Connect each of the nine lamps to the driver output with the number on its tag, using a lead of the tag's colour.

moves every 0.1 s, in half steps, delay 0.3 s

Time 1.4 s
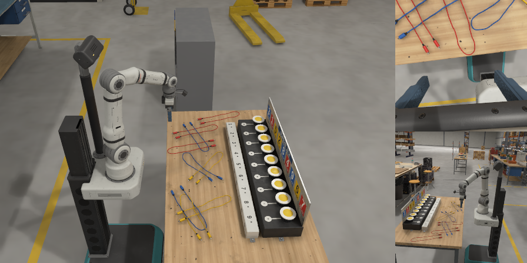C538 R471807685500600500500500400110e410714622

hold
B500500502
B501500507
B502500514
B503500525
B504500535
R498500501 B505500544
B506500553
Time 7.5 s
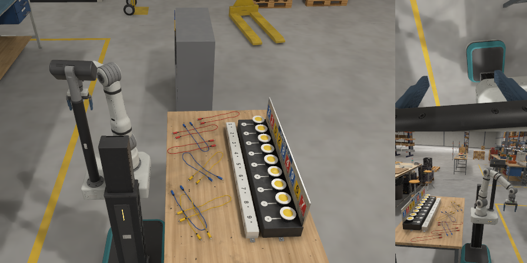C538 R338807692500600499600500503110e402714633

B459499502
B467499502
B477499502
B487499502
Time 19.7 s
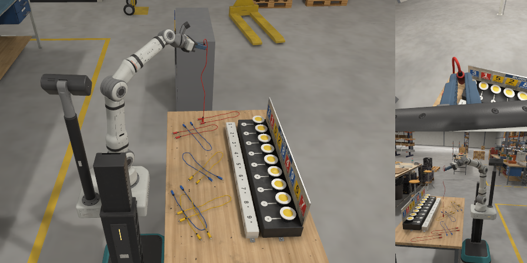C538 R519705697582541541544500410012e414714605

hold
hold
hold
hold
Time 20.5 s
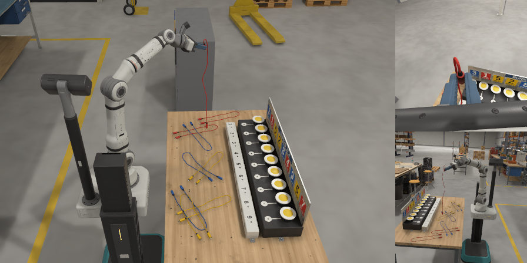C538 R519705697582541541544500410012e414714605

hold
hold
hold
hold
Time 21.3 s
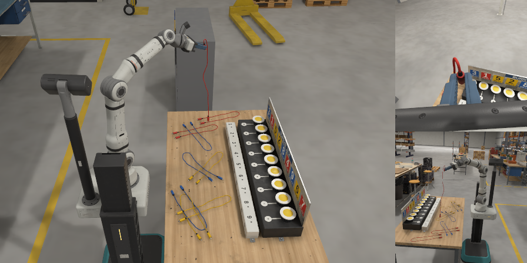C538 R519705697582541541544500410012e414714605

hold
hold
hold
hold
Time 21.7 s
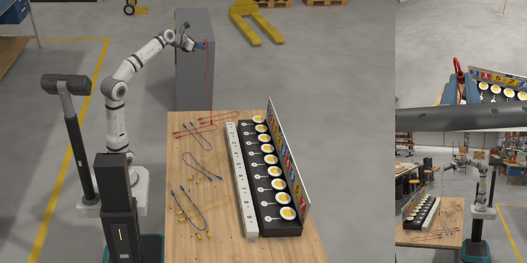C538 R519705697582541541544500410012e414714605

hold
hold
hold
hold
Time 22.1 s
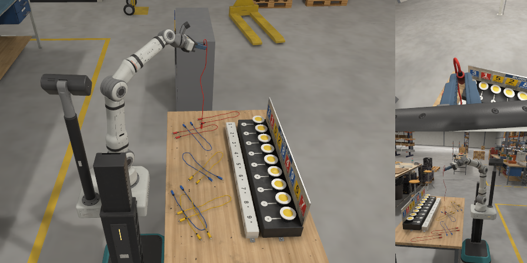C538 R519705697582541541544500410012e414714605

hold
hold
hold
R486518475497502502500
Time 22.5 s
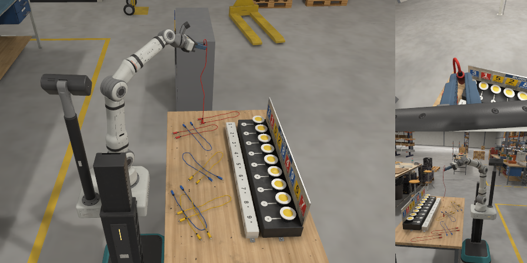C538 R519705697582541541544500410012e414714605

R472542451495506506500
R467564427496510511500
R473582420495512516500
R497600421492512519500
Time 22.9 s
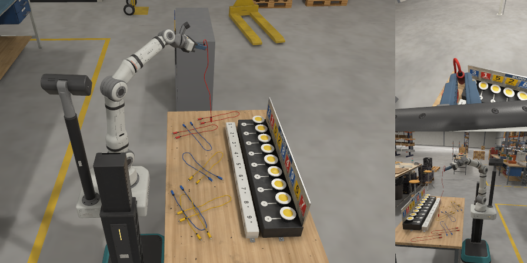C538 R518707695582542540544500410012e413714604

R517608424492512519500
R539610429492512516500
R551608435495512514500
R559604436497510512500
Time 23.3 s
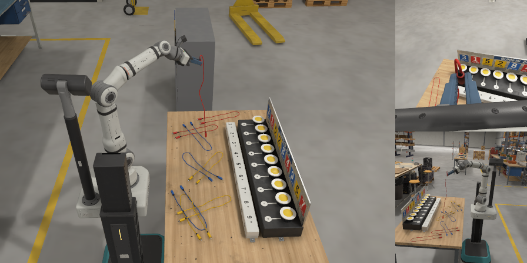C538 R513723680580551532537500407012e404714594

R561600432496508511500
R559594426496506508500
R557592423498506507500
R553588418499504506500
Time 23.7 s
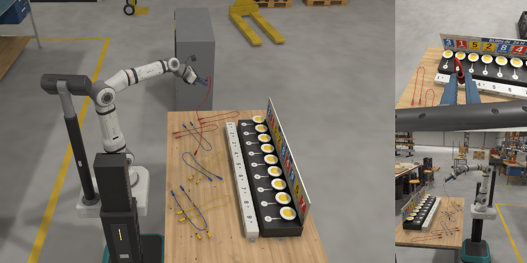C538 R525748664576561524529500404012e404714596

R551586412498504504500
R550582408498504504500
R546578406
R542574407
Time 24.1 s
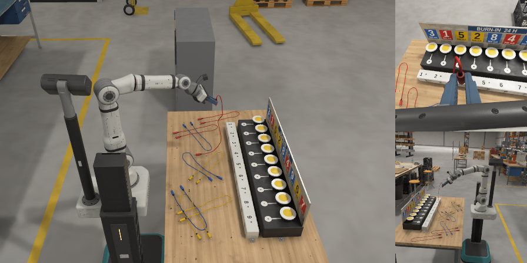C538 R537767647574564521526501404012e409713600

R536568409
R531562416
R530558421
R530558424
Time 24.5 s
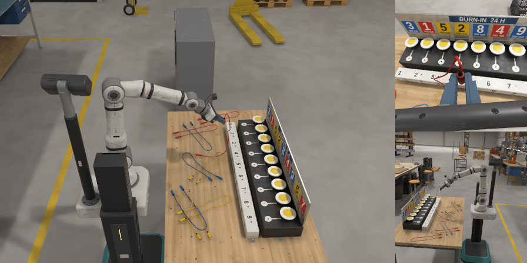C538 R546783628573566519525501403012e417714601

R530560424
R530566418
R534574413
R537582411
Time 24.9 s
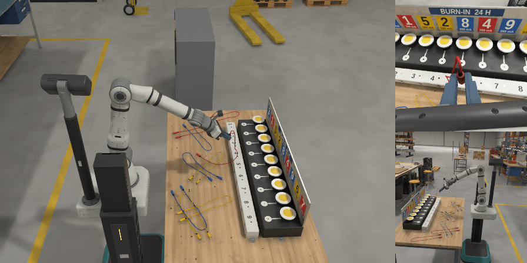C538 R553795611573566519524500403012e427715600

R538588412
R539594419
R539598427
R538600445
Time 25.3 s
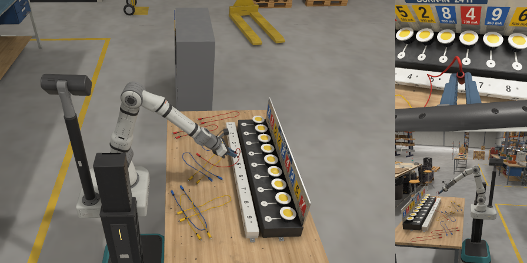C538 R559809595573566519524501403012e439718596

R535594463
R527580482
R519562493
R510534497
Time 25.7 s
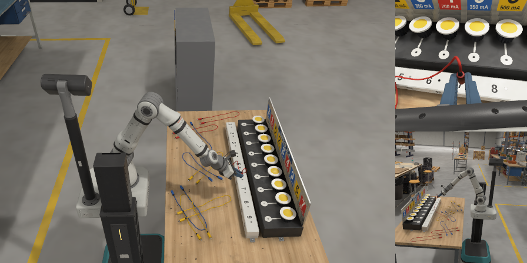C538 R568832579573566519524500403012e462729586

hold
hold
R498498501
hold
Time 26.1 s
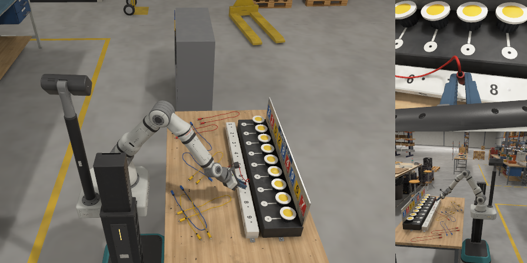C538 R571843578573566518524500403012e469734584

R501502502
R506514501
R507526499
R507528499502500499500
R504522499
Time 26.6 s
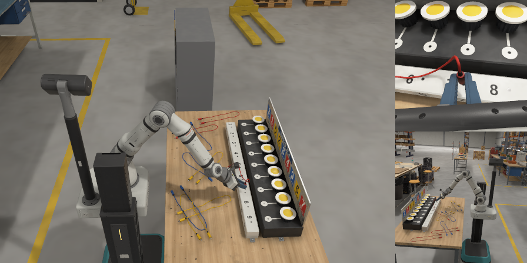C538 R571843578573566518524500403012e469734584

R503514500
R503512500
R500514500
R500514500
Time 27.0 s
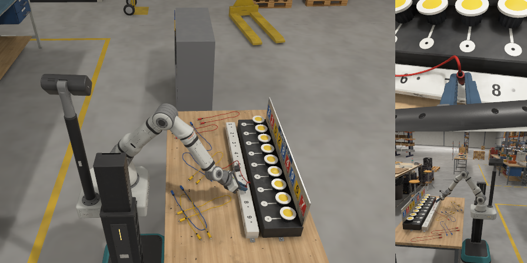C538 R573848578574565519524500403012e472737583

R500512500
R500514500
R500516500
hold
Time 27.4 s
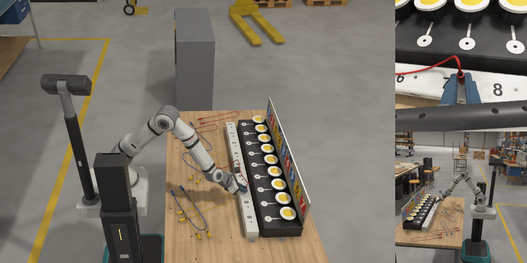C538 R573851578574565519524500403012e474739582

hold
R500516500
R500522500
R501532502
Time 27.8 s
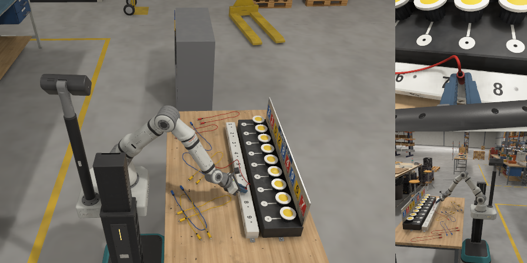C538 R573851577574564519524500403012e475739582

R501538502
R501534502
R501528502
R501518502
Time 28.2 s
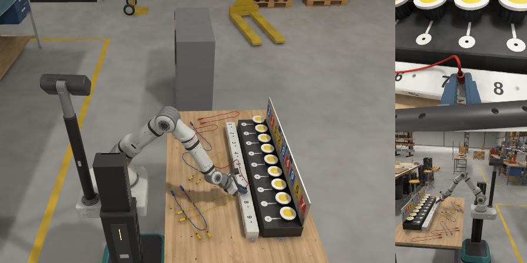C538 R573853577575563519524500403012e475740582

R501506502
R501500502
R501494502498500504500
hold
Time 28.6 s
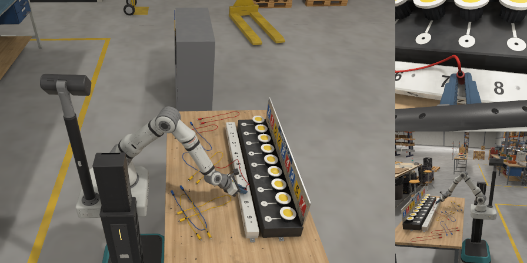C538 R573853577575564519524500403012e475740582

hold
R500500500500500500500
hold
hold
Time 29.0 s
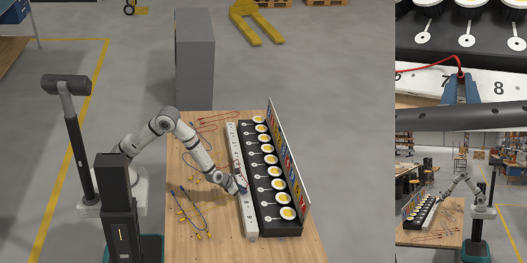C538 R573853578573565518524500403012e475739582

hold
R498500501500500500510
R498500501500500500506
hold
hold
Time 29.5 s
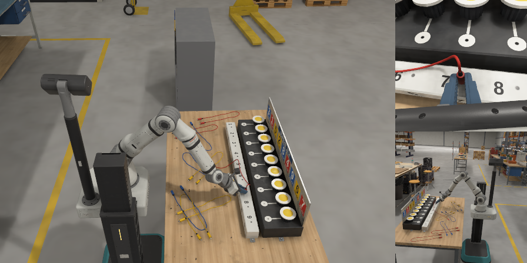C538 R573853578573566518524500403012e475739582

R500498500500500500514
R493492498
R485484497
R472470494502500499500
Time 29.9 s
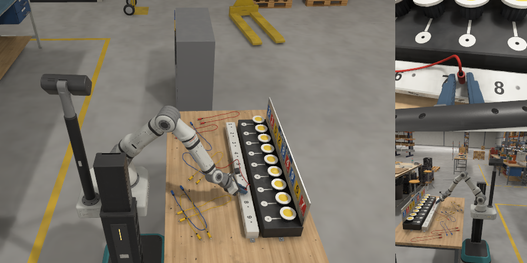C538 R573853578573566518524500403018e475739582

R467458493
R460446498500500503500
R458436507496500508500
R461446515497502515500
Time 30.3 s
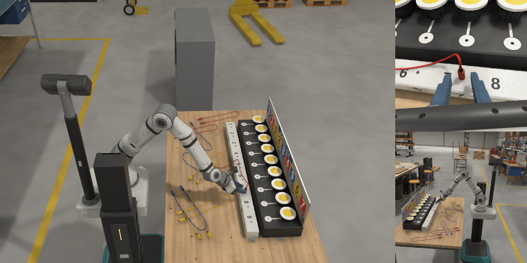C538 R568847576574565519524500403032e469735582

R471464518496502521500
R482480519496502521500
R485486517495504519500
R483488518495504519500
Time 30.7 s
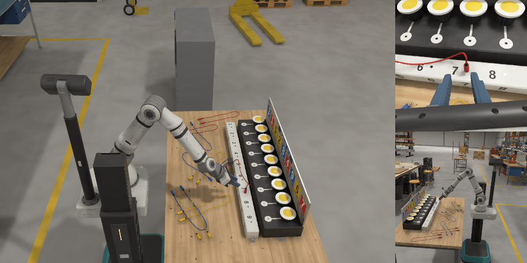C538 R561837578569571517524500403032e460728586

R485488517496504518500
R485490517497504520500
R482492519496504521500
R477490526495506526500
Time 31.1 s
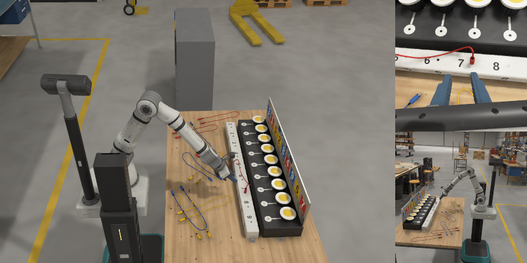C538 R558834582559580513522500402032e455724590

R474490532494508532500
R467490546493512540500
R460490559494516550500
R452492572492520559500
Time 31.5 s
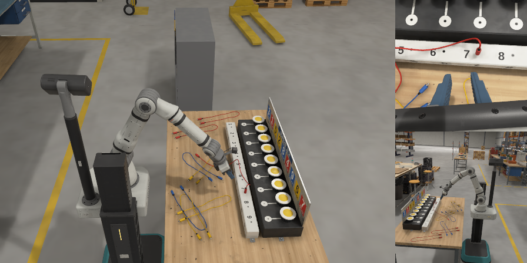C538 R554831587545589509518501402032e453723593

R450498582494524560500
R449504590499528561500
R446510597504534560500
R445518603507538558500
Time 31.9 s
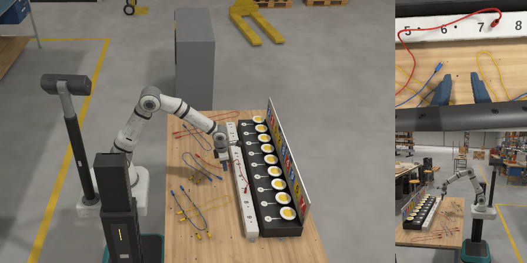C538 R545830600511599501507500400032e455724599

R445526608510542555500
R444534614515546552500
R445540616519552548500
R445550616521558540500
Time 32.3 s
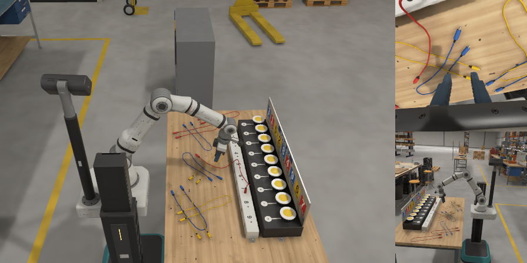C538 R534832620471596505482500402032e467731606

R447560612523562533500
R455566595521558524500
R464570578518554517500
R474566555512540509500
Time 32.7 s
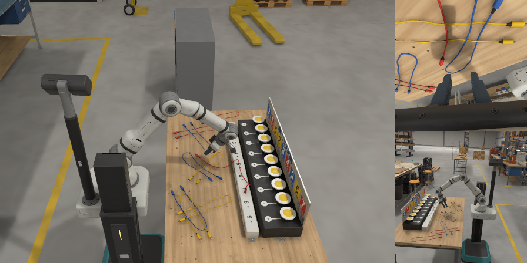C538 R521842646449579535443499418032e477740612

R483558533506524505500
R492538516504512502500
hold
hold
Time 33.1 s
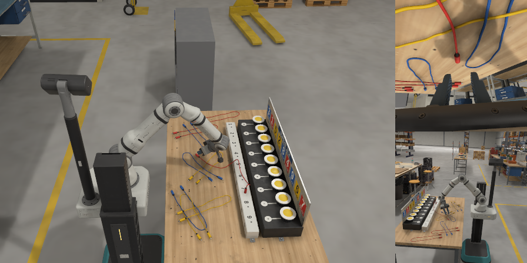C538 R515854657455571553423499436032e479742614

hold
R494518512
R488536524
R485542527
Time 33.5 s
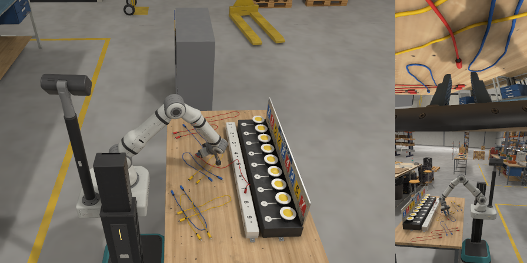C538 R515858659456571556421500438032e481744614

R487536523
R488528517
R491520512
R495510506
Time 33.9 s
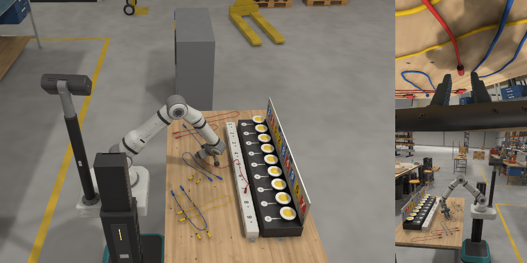C538 R512864663456571556421500438032e483747617

hold
R500500500
R500500500499500498468
hold
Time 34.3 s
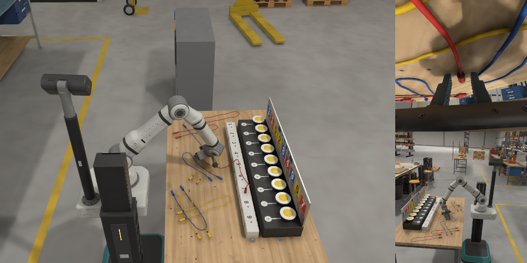C538 R511868665456571556421500438032e485749619

hold
hold
hold
hold
hold
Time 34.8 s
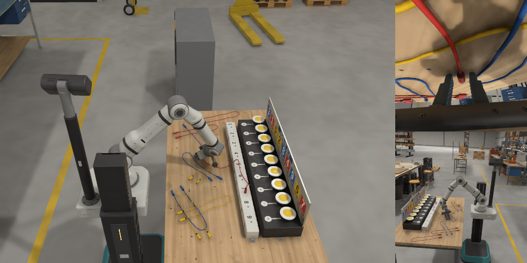C538 R511868665457571555421500438017e484749619

hold
R505470491500498500500
R513442477500496500500
R525424453498486497500
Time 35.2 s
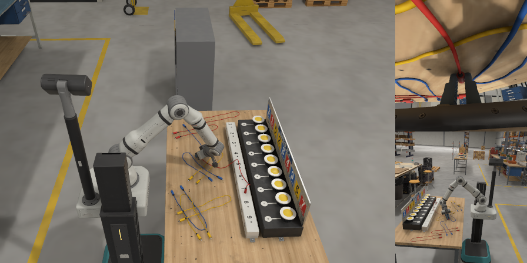C538 R511868665457571555421500438012e484749619

R534426433492474493500
R548430415490466490500
R552438404489466489500
R558446395487468487500
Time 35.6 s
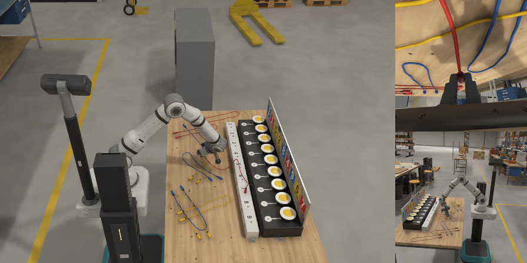C538 R516854656454573550427501431012e480743614

R561452392487468483500
R562458391485468481500
R561462390486470478500
R564468387486472475500
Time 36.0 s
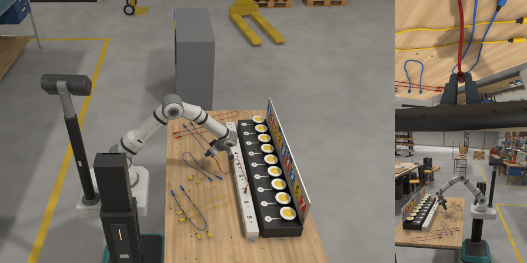C538 R527843636452581532445501416012e479741608

R565470384488472471500
R566474386488474469500
R566476386487476467500
R568480385487476464500
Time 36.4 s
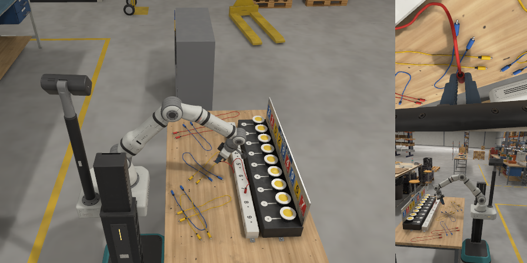C538 R539836616460590517461500408012e479740603

R569484383489478460500
R569488383490478457500
R570490385491480456500
R572492387493482452500
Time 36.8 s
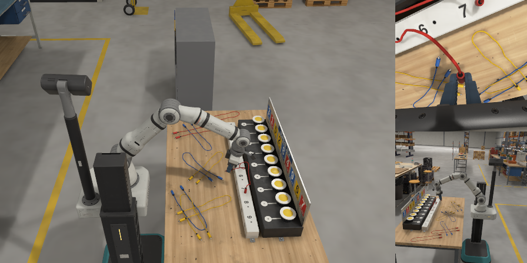C538 R554831589484599504479500402012e476739594

R572496387494484449500
R572502387497484447500
R573508388497486444500
R572514397498488446500
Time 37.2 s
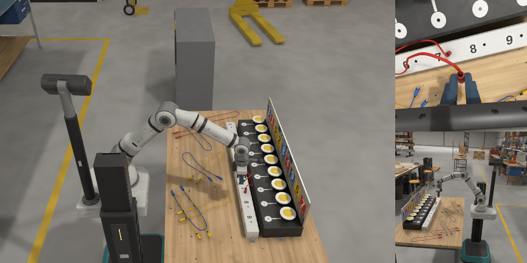C538 R569829565516599499492500400012e474737586

R566518406498490446500
R556522422499492453500
R545524435499496460500
R539526452501498469500
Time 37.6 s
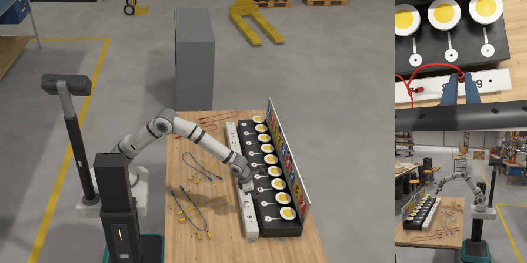C538 R581831547547588501501501400012e473739578

R532528463499498476500
R528536474
R525540480499500496500
R517528489
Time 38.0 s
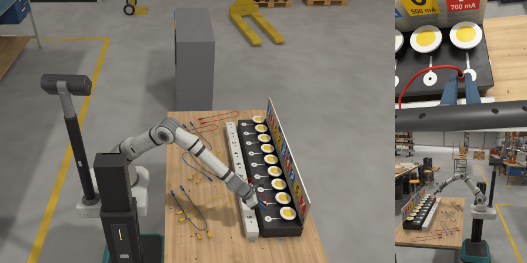C538 R591837533569572503504500400012e477747567

R505512496
hold
hold
hold
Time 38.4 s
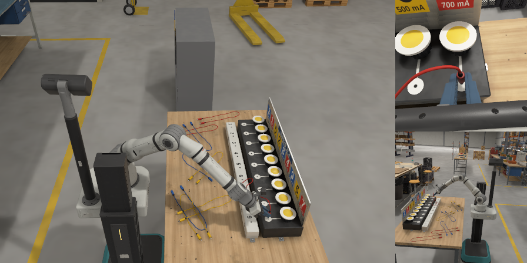C538 R595842531571571503504500400012e481752565

R501506502502500499500
R502512503500500497500
R504514502500500497500
R501512502
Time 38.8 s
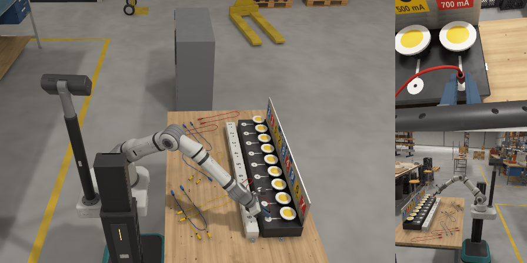C538 R594843531571570503504500400012e481752565

R500514500
R500516500
R500520500
R500526500
